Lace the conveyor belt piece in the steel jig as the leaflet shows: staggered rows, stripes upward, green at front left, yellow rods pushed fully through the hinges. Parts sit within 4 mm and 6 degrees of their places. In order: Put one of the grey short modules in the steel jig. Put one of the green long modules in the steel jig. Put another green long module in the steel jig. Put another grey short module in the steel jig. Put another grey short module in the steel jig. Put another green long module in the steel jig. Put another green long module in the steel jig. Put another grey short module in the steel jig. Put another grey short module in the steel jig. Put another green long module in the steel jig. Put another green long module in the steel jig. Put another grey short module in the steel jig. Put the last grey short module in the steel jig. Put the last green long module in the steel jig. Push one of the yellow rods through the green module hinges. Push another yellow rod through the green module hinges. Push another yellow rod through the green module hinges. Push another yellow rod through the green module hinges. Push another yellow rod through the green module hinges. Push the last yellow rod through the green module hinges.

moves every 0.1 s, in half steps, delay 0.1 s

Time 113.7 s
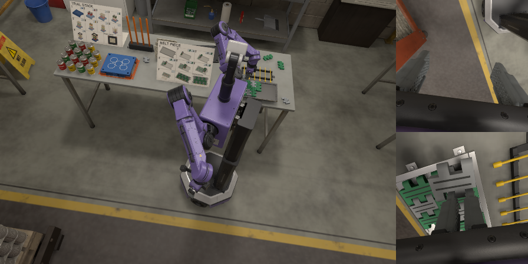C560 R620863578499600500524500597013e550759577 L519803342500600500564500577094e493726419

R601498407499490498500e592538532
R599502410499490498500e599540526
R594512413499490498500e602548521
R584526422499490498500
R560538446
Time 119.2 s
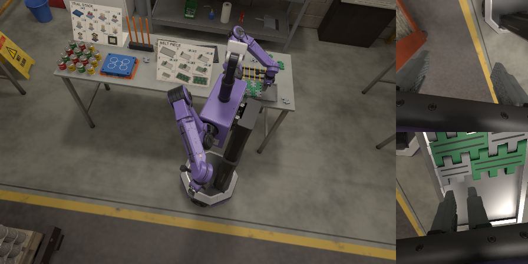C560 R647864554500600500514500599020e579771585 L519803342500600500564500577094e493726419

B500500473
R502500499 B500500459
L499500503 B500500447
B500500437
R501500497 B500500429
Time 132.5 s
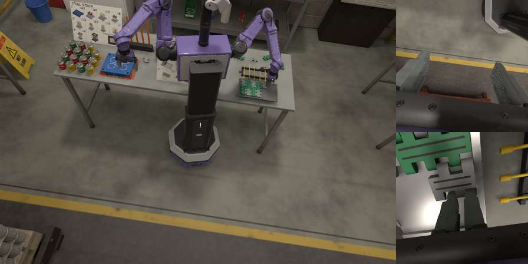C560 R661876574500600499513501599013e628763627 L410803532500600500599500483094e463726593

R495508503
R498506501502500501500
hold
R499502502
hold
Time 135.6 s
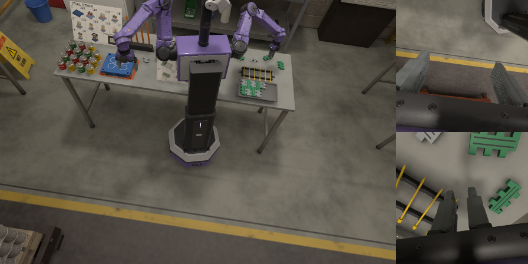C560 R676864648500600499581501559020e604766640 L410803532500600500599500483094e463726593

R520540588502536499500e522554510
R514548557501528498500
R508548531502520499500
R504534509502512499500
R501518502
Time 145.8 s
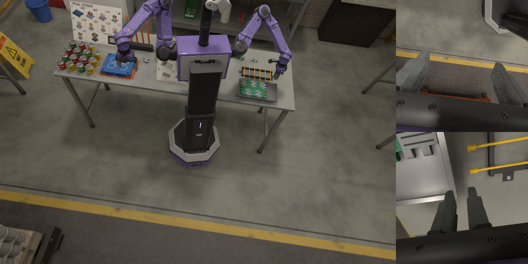C560 R677864587500600499511501599020e623760629 L410803532500600500599500483094e463726593

R569500622502498501500
R571500624
R571500622501498498500e508530508
R571500622501496498500e513536507
R569504622e522544504
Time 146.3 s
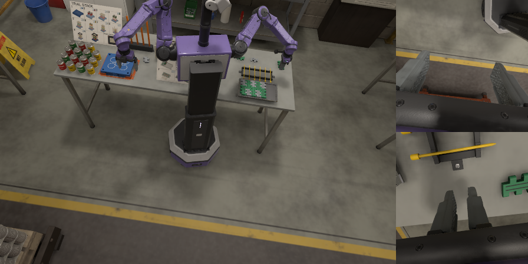C560 R692864613500600500510500600020e622764631 L410803532500600500599500483094e463726593

R568510619e534550497
R566524612e539558492
R557538598502498501500e543564484
R540548568e539562485
R523550537502498499500e525550490
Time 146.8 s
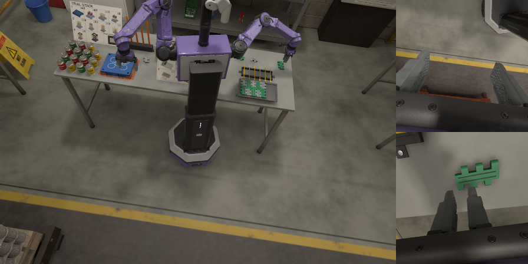C560 R705868637499600499508501600020e629775631 L410803532500600500599500483094e463726593

R509536513
hold
R500506500
hold
hold
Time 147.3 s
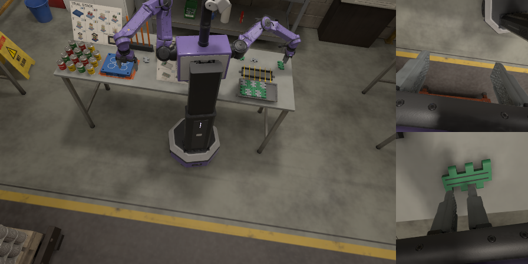C560 R707874640500600500507500600020e632782629 L410803532500600500599500483094e463727593

hold
R511516499
R518530501
R523542500
R522546502
R516542500
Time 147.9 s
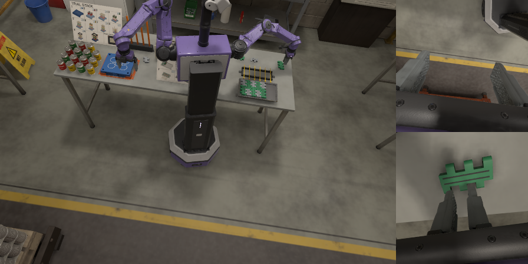C560 R709878640500600500507500600020e635786627 L410803532500600500599500483094e463727593

R510536501
R502532499
R501528498
R500520500
hold
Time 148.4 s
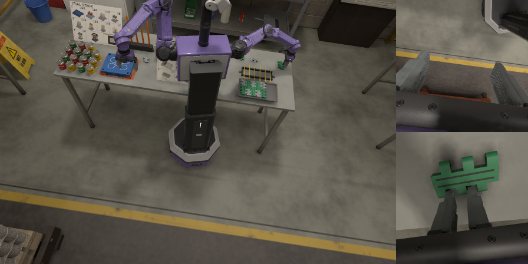C560 R711886640500600500507500600020e638793624 L410803532500600500599500483094e463727593

hold
R500500500
R498500499500500500480
hold
R500500500
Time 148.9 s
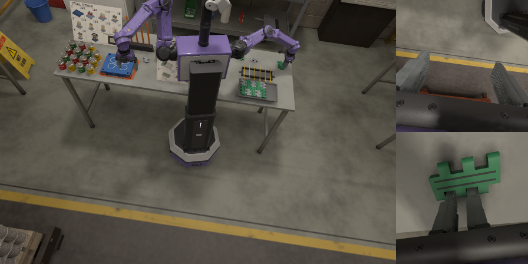C560 R711887640500600500507500600013e639794624 L410803532500600500599500483094e463727593

hold
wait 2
R500476500
R500450500
R498418499e479442517
R493398494e476434521
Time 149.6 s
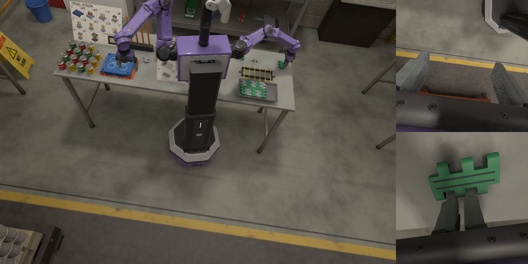C560 R712883640500600500507500600013e637789625 L410803532500600500599500483094e463727593

R479398470498502499500
R464412441
R449440412500504500500
R439464395
R433482385e464446509
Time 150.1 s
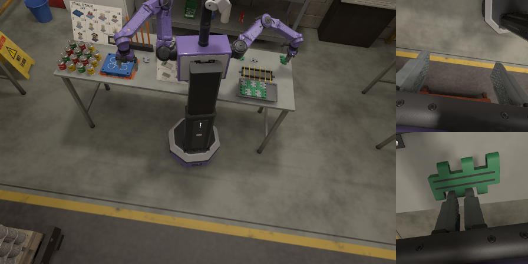C560 R707866632501600500508500600013e630775629 L410803532500600500599500483094e463726593

R431492385498502501500
R431498385
R431500385498502501500
R429500384e491474494
R429500384499502502500
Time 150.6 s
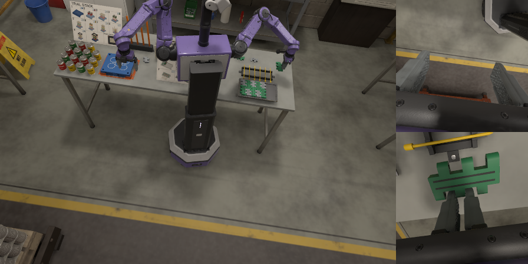C560 R693863608501600500510500600013e624764630 L410803532500600500599500483094e463726593

R429500384499502502500
R431500385
R431502385498502501500e515490483
R432506387498504501500e524498479
R435516392e533508478
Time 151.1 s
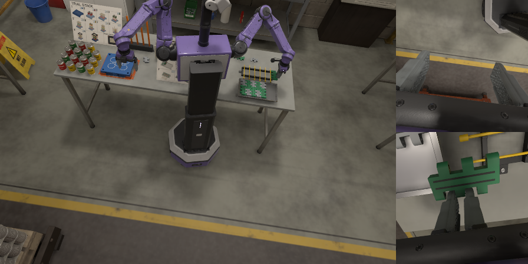C560 R679863584501600501511499599013e625759627 L410803532500600500599500483094e463726593

R442526404e540512473
R460536432e540518475
R477542461e534520480
R489532485500502500500
hold
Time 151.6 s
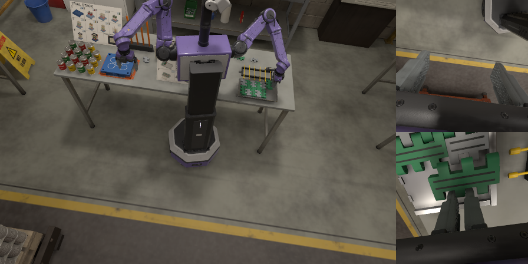C560 R668869566500600500513500599013e633762622 L410803531500600500599500483094e463726593

hold
hold
hold
hold
R502500499
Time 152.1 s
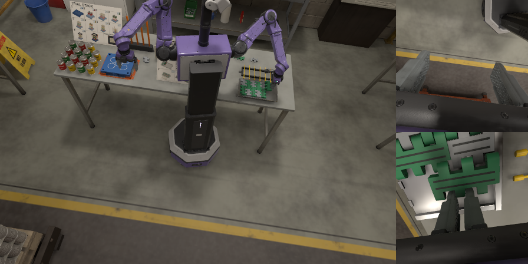C560 R667871566500600500513500599013e634762621 L410803532500600500599500483094e463726593

R507502498500498500500
R511504497
R511506497
R513506497
R513506497
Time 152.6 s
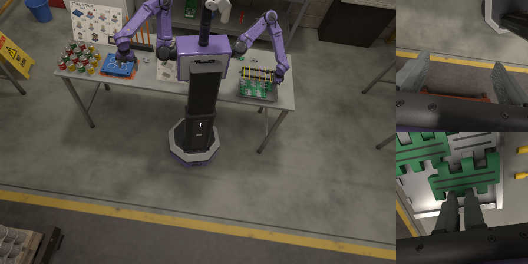C560 R669872565500600500513500599013e635763620 L410803532500600500599500483094e463726593

R513506497500498500500
R511508499
R509510498
R504512499
R502514501
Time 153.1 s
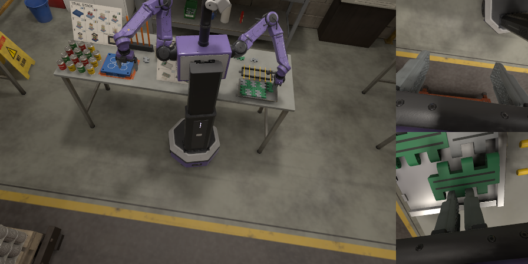C560 R672873565500600500512500599013e637764619 L410803532500600500599500483094e463726593

R499512504
R500508506
R497504505
R493502504
R487502503
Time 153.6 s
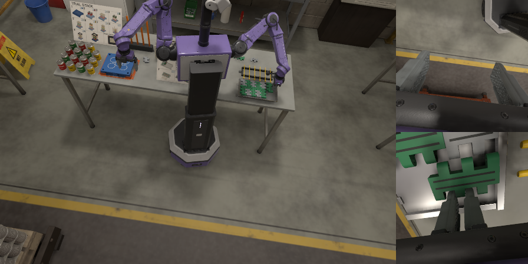C560 R671875565500600500512500599013e638765619 L410803532500600500599500483094e463726593

R487502503
R485504502
R487504503
R491506502
R496508501
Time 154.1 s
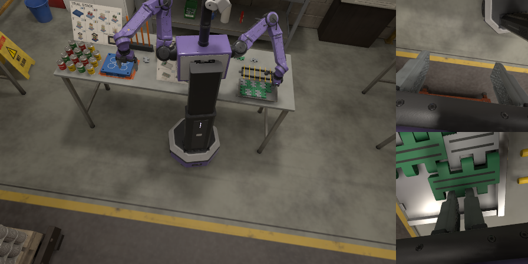C560 R669876566500600500512500599013e637765619 L410803532500600500599500483094e463726593

hold
hold
hold
R500502500500500500510
R500500500500500500507
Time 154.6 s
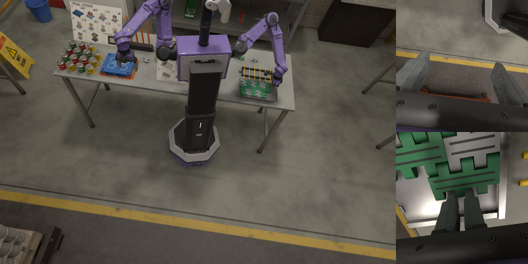C560 R668877566500600500512500599015e637765619 L410803532500600500599500483094e463726593

R500500500
hold
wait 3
R500478500
R499454504500498500500
R494432521500488500500e450470532
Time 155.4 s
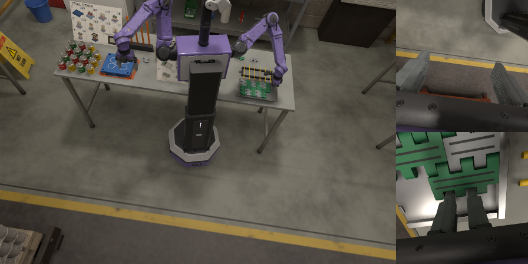C560 R668877566500600500512500599020e637765619 L410803532500600500599500483094e463726593

R488428544500478500500
R483444564500468500500
R482466578500460500500
R478486591500456500500
R477496604499454502500e421484539
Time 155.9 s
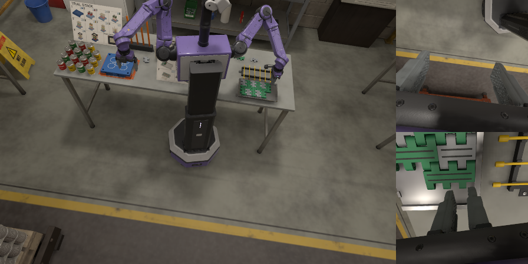C560 R666864577501600500492500600020e621757628 L410803532500600500599500483094e463727593

R473498617499454502500e413488539
R471498625500454500500e410490534
R468500628502454501500e412490529
R469500628502454501500e415494523
R470500629502454501500e421498519
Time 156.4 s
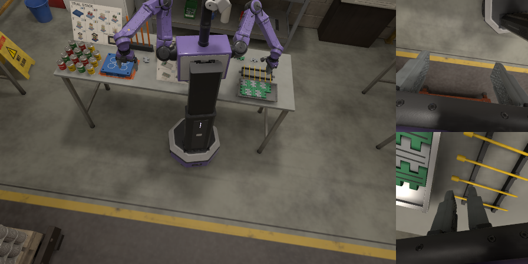C560 R660864602501600500459501591020e602755635 L410803532500600500599500483094e463726593

R470500629500454500500e426500514
R470500629499454502500e433504511
R470500631500454500500e439508511
R470500629502454501500e448512509
R470502624502454501500e456514509
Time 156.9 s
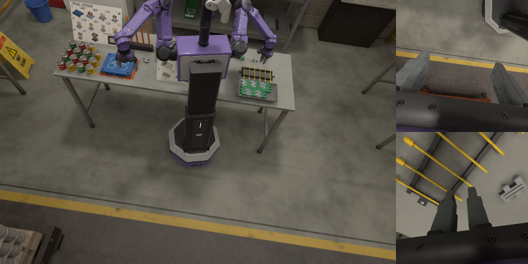C560 R654864627500600499434501575020e590755638 L410803532500600500599500483094e463726593

R473506613502454501500e467516508
R476512601500454500500e477520508
R481526590502458501500e489528512
R483538580502462501500
R488548555502468501500
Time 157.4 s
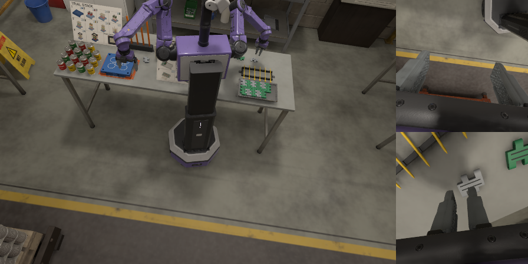C560 R649866650501600500413501549020e583759640 L410803532500600500599500483094e463726593

R494548531500476500500
R497534512500486500500
hold
hold
hold
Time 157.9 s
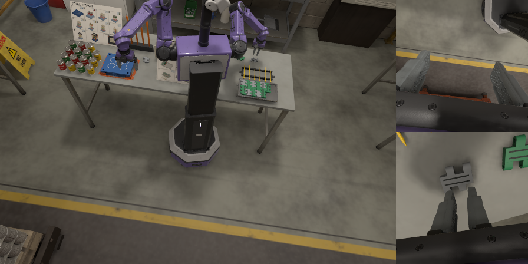C560 R647874658500600500406500534020e584765642 L410803532500600500599500483094e463727593

hold
hold
R504516507500498500500
R508532517
R509544521500496500500
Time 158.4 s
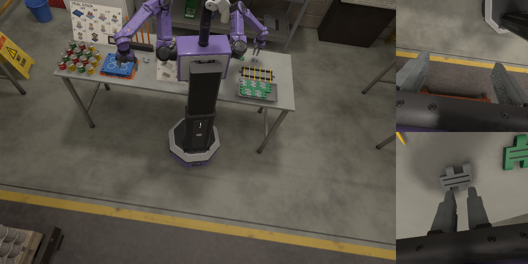C560 R647875658500600500406500533020e584765642 L410803532500600500599500483094e463727593

R509546521e515538512
R505542514e512538511
R504536509
R501532504
R500530500
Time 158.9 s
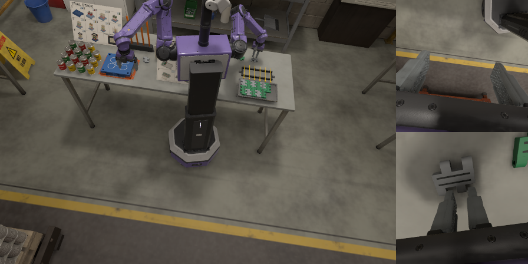C560 R649885662500600500405500532020e588774645 L410803532500600500599500483094e463726593

R500520500
hold
hold
R500500500
R498500499500500500480
hold
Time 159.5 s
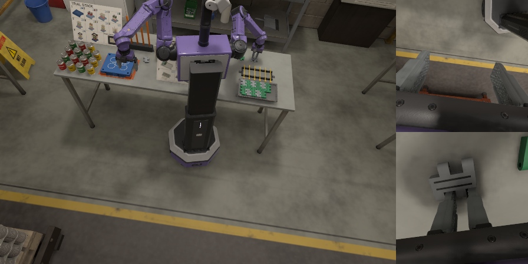C560 R649887662500600500405500532020e589775645 L410803532500600500599500483094e463726593

R500500500
hold
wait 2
R500476500
R500448500500504500500
R501412498500514500500e477444486
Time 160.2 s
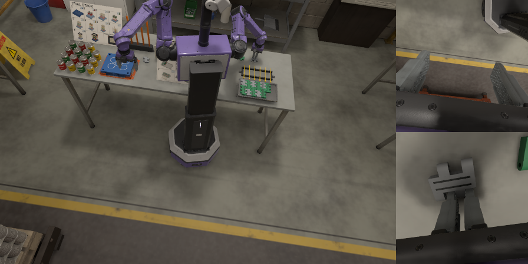C560 R649886662500600500405500532013e588773645 L410803532500600500599500483094e463726593

R501392488500526500500e470434480
R504396460500536500500e475434477
R511418428499540502500e486438476
R514448398499544502500e499450479
R519470381499546502500e513462483
